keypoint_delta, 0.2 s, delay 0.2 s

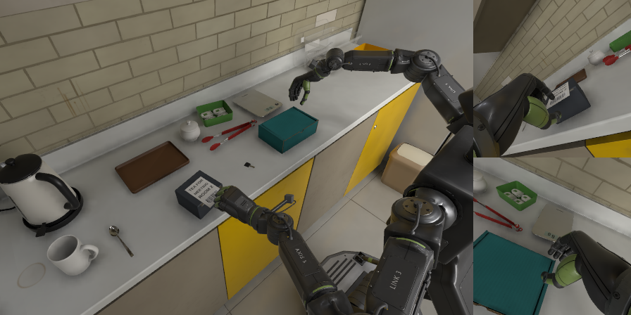R 249 620 1001, -19 95 -26, -63 8 77, 38, tips 15 18 125, 21 71 125, 4 71 125, -12 70 122, -27 78 110. L -59 661 489, -52 74 42, 58 67 -46, 15, tips 15 -26 124, 15 -68 125, 6 -44 75, -10 -40 66, -22 -39 60. Base. Camera 747, -2 69 72, 100 3 0

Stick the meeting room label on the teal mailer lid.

R501499501490502512508499490t500508500i500493500m500492500r500492500l500495500 L500503501502502498496496501t500500500i500500500m500500499r500500500l500500500 B500500500
